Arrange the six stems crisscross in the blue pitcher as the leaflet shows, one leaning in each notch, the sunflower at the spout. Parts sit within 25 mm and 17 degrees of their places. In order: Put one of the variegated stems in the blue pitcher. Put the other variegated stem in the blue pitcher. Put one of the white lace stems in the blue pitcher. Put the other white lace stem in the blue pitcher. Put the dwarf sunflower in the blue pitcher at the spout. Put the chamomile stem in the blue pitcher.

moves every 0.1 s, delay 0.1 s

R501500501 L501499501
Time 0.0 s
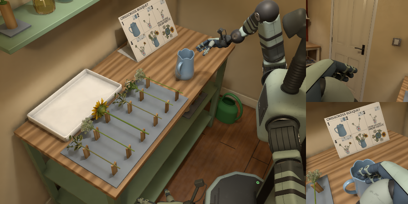C545 R568731570422554468480527594081t513490603i518589604m503590605r489590602e619649521 L505722361452549572587519545081t513510603i518411604m503411605r489410602e612732340

hold
R500502499498500500500
R498505497496499499500e501500505
R495509495494498498500e502500510
R492513492492497498500e503501513
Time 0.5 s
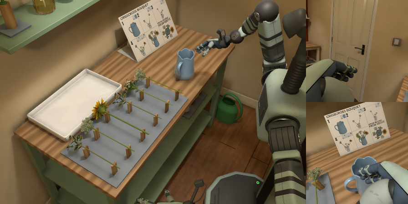C545 R566732569423554466480531593081t513490603i518589604m503590605r489590602e619649521 L505722361452549572587519545081t513510603i518411604m503411605r489410602e612732340

R489516488489497498500e502502516 L502499501
R486516485487497497500e503502518
R483516481486496496500e504502521
R481515477485496496500e505504523
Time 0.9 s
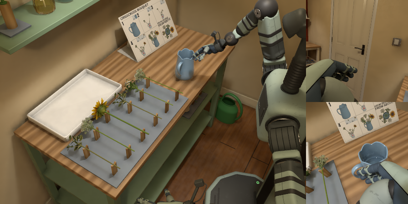C545 R561739563427550454477546586081t513490603i518589604m503590605r489590602e620649528 L505722361452549572587519545081t513510603i518411604m503411605r489410602e612732340

R478513473483496497500e506505526
R476509470483495497500e507506528
R474504468484495497500e508508529
R473499468487494497500e507509528
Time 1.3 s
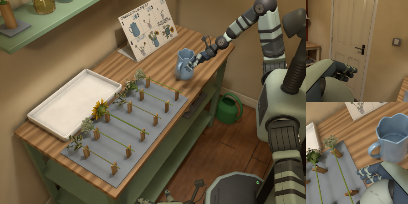C545 R551744550433541438475566571081t513490603i518589604m503590605r489590602e623651539 L505722361452549572587519545081t513510603i518411604m503411605r489410602e612732340

R474497468492492497500e505510527
R476496470497490497500e502512526
R478494474502489497500e500513523
R479490478505489497500e499513521
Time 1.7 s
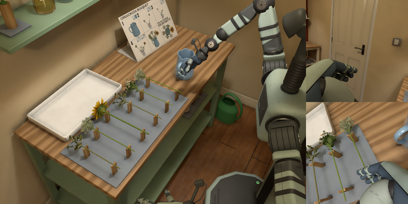C545 R540742537443537427470574561081t513490603i518589604m503590605r489590602e625655550 L505722361452549572587519545081t513510603i518411604m503411605r489410602e612732340

R481485482507490498500e499513520
R483479485506492500500e500513519
R486474488505494501500e500513518
R488470491503495501500e501514517
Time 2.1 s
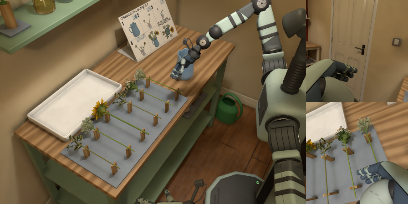C545 R532736529454545423463569562081t513490603i518589604m503590605r489590602e625661558 L505722361452549572587519545081t513510603i518411604m503411605r489410602e612732340

R492467495502497501500e501514516
R495464498e502513515
R499465501e502512513
R502467503498500501500e503511512
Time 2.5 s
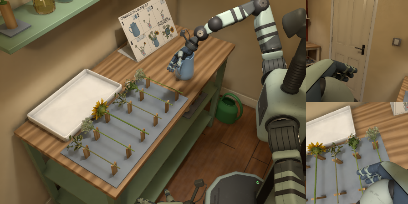C545 R529722527456547423461567563081t513490603i518589604m503590605r489590602e627666565 L505722361452549572587519545081t513510603i518411604m503411605r489410602e612732340

R505469504497500501500e503510511
R506471505497501500500e503509509
R507476506497501500500e502508507
R507480506497501500500e502507506
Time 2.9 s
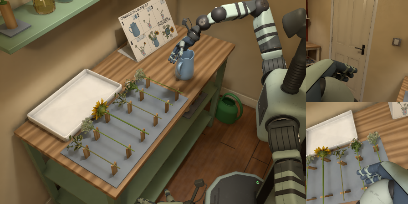C545 R531709528455543422461569561081t513490603i518589604m503590605r489590602e628670570 L505722361452549572587519545081t513510603i518411604m503411605r489410602e612732340

R507484505e502505505
R506489503498501500500e501503503
R504494502e500502502
hold
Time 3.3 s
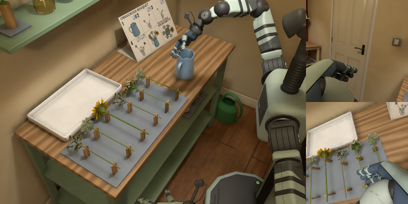C545 R533703530454541421462571559081t513490603i518589604m503590605r489590602e630673572 L505722361452549572587519545081t513510603i518411604m503411605r489410602e612732340

hold
R501499501
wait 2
Rr500499500
Ri501500500m501500500r500483501
Ri502500500r501456489
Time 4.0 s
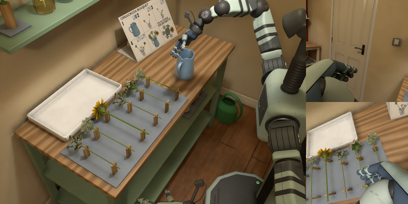C545 R533703530454541421462571559081t513490603i518589604m503590605r489589602e630673573 L505722361452549572587519545081t513510603i518411604m503411605r489410602e612732340

Rm502500500r502447464
Rr502463455
Rr501486465
hold
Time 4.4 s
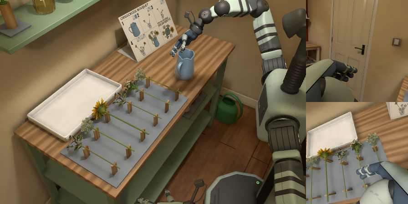C545 R533703530454541421462571559081t513490603i520589604m505590605r491534565e630673573 L505722361452549572587519545081t513510603i518411604m503411605r489410602e612732340

Rr500500495
hold
B505500496
B514500488
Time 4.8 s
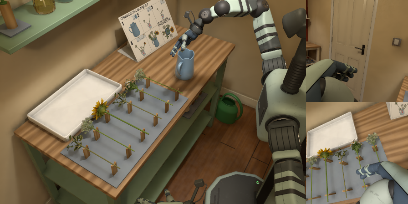C545 R533703530454541421462571559081t513489603i520589604m505590605r491534556e630673573 L505722361452549572587519545081t513510603i518411604m503411605r489410602e612732340

B525499479
B535498471
B543498464
B549497458
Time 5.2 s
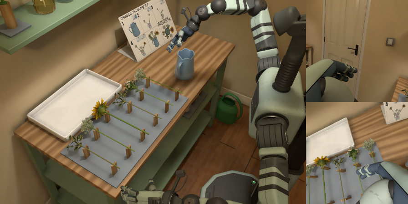C545 R527703540449541424466571561081t513489603i520589604m505590605r491534556e627673576 L488722373457549575590519539081t513510603i518411604m503411605r489410602e597732344

B554497454
B556496453
B557496452
B556496453
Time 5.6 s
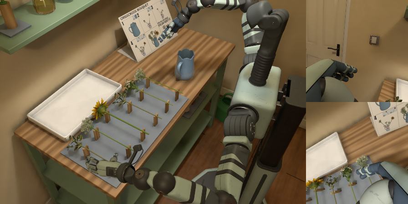C545 R517703563440541432474571565081t513489603i520589604m505590605r491534556e621673584 L456722403467549581594519527081t513510603i518411604m503411605r489410602e561732358

B552497455
B548498459
B540498466
B531499474
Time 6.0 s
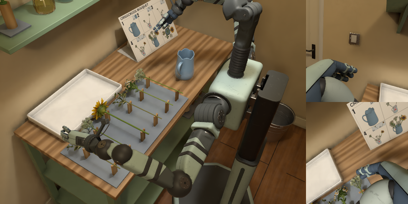C545 R510703585432541439483571568081t513489603i520589604m505590605r491534556e616673593 L429722434478550584597519515081t513510603i518411604m503411605r489410602e528732377

B522499481
B512500490
hold
hold
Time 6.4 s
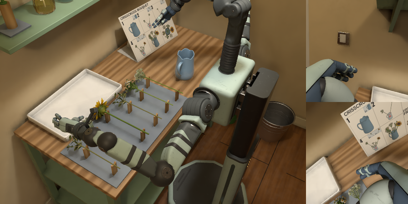C545 R508703593429541443486571569081t513489603i520589604m505590605r491534556e615673597 L421722446482550585598519510081t513510603i518411604m503411605r489410602e514732387

hold
hold
hold
hold
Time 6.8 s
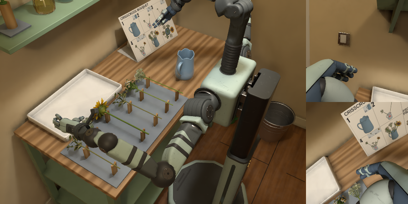C545 R509703593429541443486571569081t513489603i520589604m505590605r491534556e614673597 L422722445481549585598519510081t513510603i518411604m503411605r489410602e514732387

hold
hold
hold
hold
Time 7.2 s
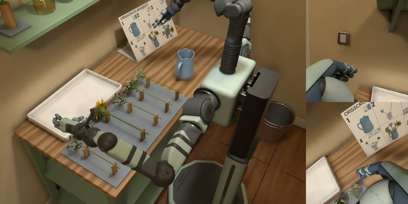C545 R509703593429541443486571569081t513489603i520589604m505590605r491534556e614673597 L421722445481549585598519510081t513510603i518411604m503411605r489410602e513732387

R499508492499499498500t500502501i500495501m500498500
R496518482499498495500t500505501i500492501m500494500
R493527472499498492500t500508501i500489501m500491500
R491532465499498490500t500510501i500490500m500490500
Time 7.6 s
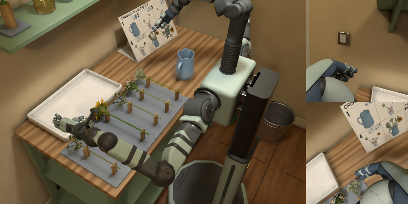C545 R507708588432544441488572568079t513493604i520582605m505586605r491534556e612672597 L421722446481550585598519510081t513510603i518411604m503411605r489410602e513732387

R490535461498498488500t500511500i500489500m500489500
R490535461498500487500t500511500i500489500m500489500
R490536460496503487500t500511500i500489500m500489500
R490537460495505487500t500511500i500489500m500489500
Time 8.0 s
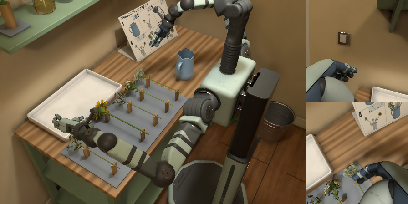C545 R503723572441553439500575566053t513506605i520569606m505573605r491534556e600669594 L421722445481550585598519510081t513510603i518411604m503411605r489410602e513732387

R491538461493505489500t500511500i500489500m500489500
R492537462491504490500t500510500i500495500m500488500
R492538463490503492500t500510500i500495500m500495500
R491538464490502494500t500503500m500495500
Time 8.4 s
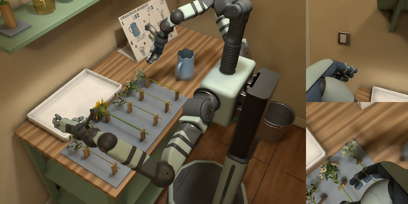C545 R498739555446556437517581557028t513518605i520558606m505559605r491534556e584670590 L421722445481549585598519510081t513510603i518411604m503411605r489410602e513732387

R489539464490501496500t500504500
R487538463491499497500t500506499i500496499m500495499r500500499
R485537464492498497500t500501500i500499500m500499500
R484537464493498497500t500501500
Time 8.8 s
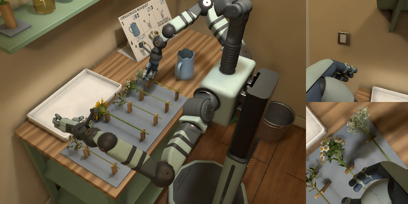C545 R493755540449550430523586546018t513524604i520554605m505555605r491534555e570679589 L421722445481550585598519510081t513510603i518411604m503411605r489410602e513732387

R483534468495499498500
R485530471497499499500
R489522478498500499500r500500501
R493513486
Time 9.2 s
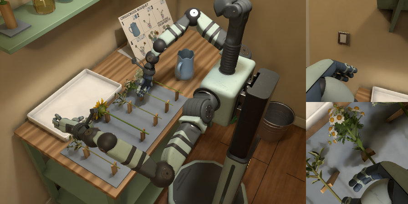C545 R485769526452547426525588540019t513524605i520555606m505556605r491534555e555689583 L421722445481550585598519510081t513510603i518411604m503411605r489410602e514732387

R497506493
hold
hold
hold
hold
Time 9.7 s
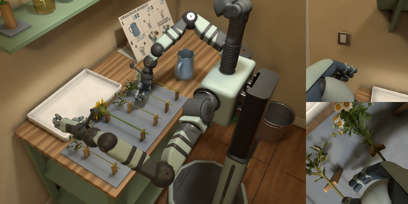C545 R484772523452547426525588540019t513524605i520555606m505556605r491534556e552692580 L421722445481549585598519510081t513510603i518411604m503411605r489410602e514732387

hold
R502498501
hold
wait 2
R498505496
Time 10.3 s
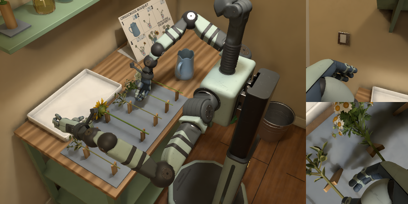C545 R484771524452547426525588540019t513524605i520555606m505556605r491534556e552692580 L421722445481549585598519510081t513510603i518411604m503411605r489410602e514732387

R493510492
R491511489
R492509489
R495507491
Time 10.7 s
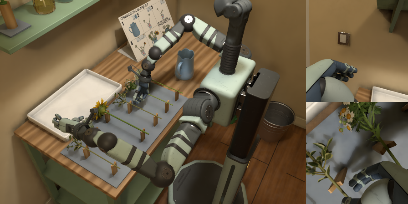C545 R481775520452547426525588540019t513524605i520555606m505556605r491534556e549695577 L421722445481549585598519510081t513510603i518411604m503411605r489410602e514732387

R496505493
hold
hold
R501499500
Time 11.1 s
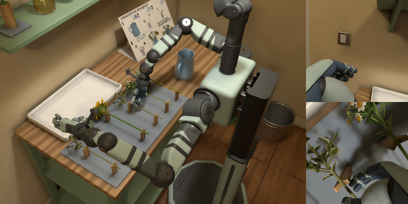C545 R479777518452547426525588540019t513524605i520555606m505556605r491534556e546697574 L421722445481549585598519510081t513510603i518411604m503411605r489410602e514732387

Rt500504500i500496500m500496500
Rt500505500i500494500m500495500
Rt500505500i500494500m500495500
Rt500505500i500494500m500495500
Rt500505500i500494500m500495500
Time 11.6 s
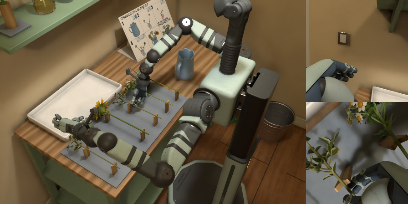C545 R479777518452547426525588540009t513528605i520549606m505551605r491534556e546697574 L421722445481549585598519510081t513510603i518411604m503411605r489410602e514732387

Rt500505500i500494500m500494500
Rt500505500i500494500m500494500
Rt500502499i500497499m500499499
Rt500503499r500500499
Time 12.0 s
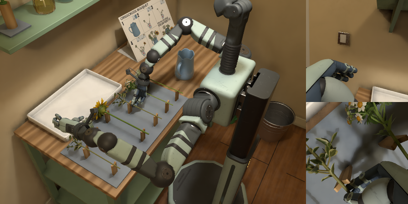C545 R479777518452547426525588540002t513531606i520545606m505545606r491534556e546697574 L421722445481549585598519510081t513510603i518411604m503411605r489410602e514732387

Rr500500498
hold
hold
R502492500
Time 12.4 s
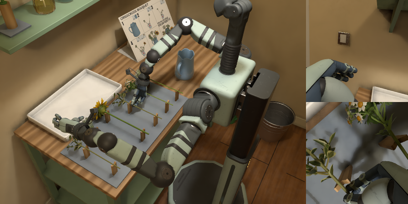C545 R479777518452547426525588540003t513529605i520543606m505546605r491534554e546697574 L421722445481549585598519510081t513510603i518411604m503411605r489410602e514732387

R502483501
R504472502501498504500
R507465505502495507500e514481510
R514460513503492511500
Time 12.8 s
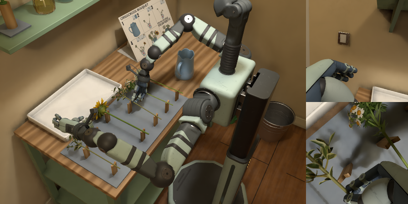C545 R479769518452546425522589541002t512530605i520543606m505546605r491534554e548693575 L421722445481549585598519510081t513510603i518411604m503411605r489410602e514732387

R521460521504491513500
R526462525504490514500
R528463528504489515500
R528465528504489515500
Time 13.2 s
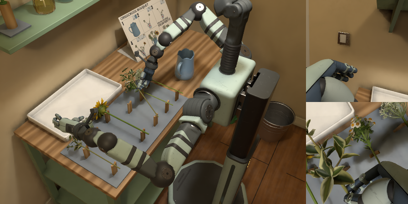C545 R488753526454542422499588547002t512530605i520543606m505546605r491534554e561683584 L421722445481549585598519510081t513510603i518411604m503411605r489410602e514732387

R527467528503489514500
R526469527503489514500
R525469526503489514500
R525470525503489515500
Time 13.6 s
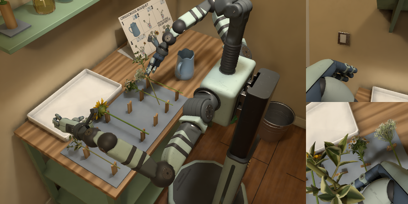C545 R499739538458536417473583550001t511530605i520542605m505546605r491534554e581678596 L421722445481549585598519510081t513510603i518411604m503411605r489410602e514732387

R525471525503489515500
R524473524503489514500
R524473524503489514500
R524474522503489515500
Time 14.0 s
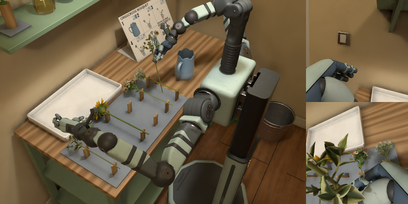C545 R509727548465532412449572547001t511530605i520542605m505546605r491534554e601681603 L421722445481549585598519510081t513510603i518411604m503411605r489410602e514732387

R524475522504490515500
R525476522504490515500
R526477522504490515500
R526479521503491514500
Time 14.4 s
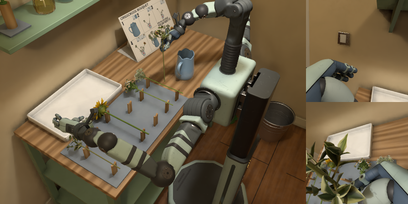C545 R519717557471530409429556542001t511530605i520542605m505546605r491534554e619688606 L421722445481549585598519510081t513510603i518411604m503411605r489410602e514732387

R523483518503492512500
R518488514502494510500
R513492509502496507500
R507496504
